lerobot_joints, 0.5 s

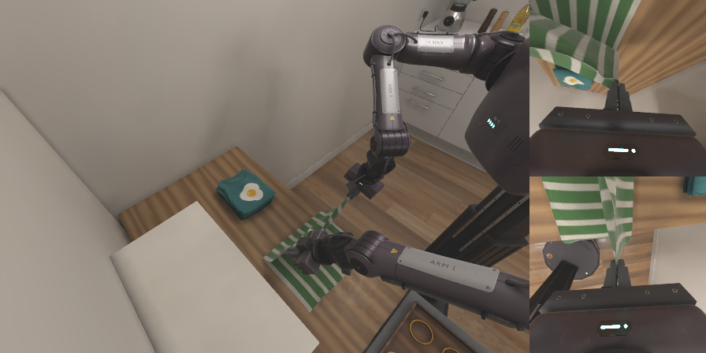R joints 95 12 -119 104 -70 -10 139, 409 -60 1001, 14 -15 -98, 67 -72 20, 2. L joints 88 42 -123 88 -16 -12 -77, 635 159 1002, 57 -31 -76, 48 88 0, 2. Torso joints 905. Base. Camera 684 489 1725, 4 -66 -75, -100 -2 -3
{"right_j1.pos": 94.6, "right_j2.pos": 11.7, "right_j3.pos": -119.5, "right_j4.pos": 104.3, "right_j5.pos": -69.9, "right_j6.pos": -10.3, "right_j7.pos": 138.7, "right_grip.pos": 2, "left_j1.pos": 87.7, "left_j2.pos": 41.9, "left_j3.pos": -123.1, "left_j4.pos": 87.8, "left_j5.pos": -16.3, "left_j6.pos": -11.9, "left_j7.pos": -76.7, "left_grip.pos": 2, "t1.pos": 905.0, "forward.pos": 0.0, "left.pos": 0.0, "turn_left.pos": 0.0}

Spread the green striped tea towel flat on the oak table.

{"right_j1.pos": 89.3, "right_j2.pos": 3.8, "right_j3.pos": -120.5, "right_j4.pos": 101.0, "right_j5.pos": -70.2, "right_j6.pos": -14.4, "right_j7.pos": 144.6, "right_grip.pos": 0, "left_j1.pos": 83.8, "left_j2.pos": 47.2, "left_j3.pos": -122.8, "left_j4.pos": 87.9, "left_j5.pos": -14.6, "left_j6.pos": -7.3, "left_j7.pos": -85.7, "left_grip.pos": 0, "t1.pos": 904.5, "forward.pos": 0.0, "left.pos": -0.1, "turn_left.pos": 0.0}
